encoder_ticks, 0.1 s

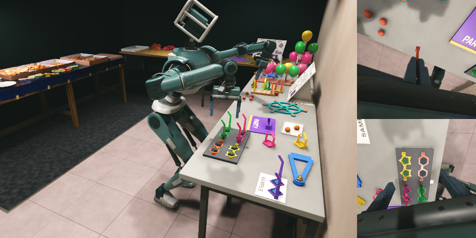R joints 115 82 -96 116 -79 105 110, 356 -386 920, 0 0 -100, -97 -24 0, 100. L joints 100 60 -83 105 112 -110 64, 386 277 925, -23 -6 -97, 24 -97 1, 5. Torso joints 246. Base. Camera 594 -1356 1349, -39 82 -42, 90 43 1
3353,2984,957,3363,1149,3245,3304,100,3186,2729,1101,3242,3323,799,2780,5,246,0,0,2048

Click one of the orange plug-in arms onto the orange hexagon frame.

3353,2986,957,3362,1149,3244,3302,100,3186,2728,1101,3243,3323,799,2781,0,246,0,-2,2044
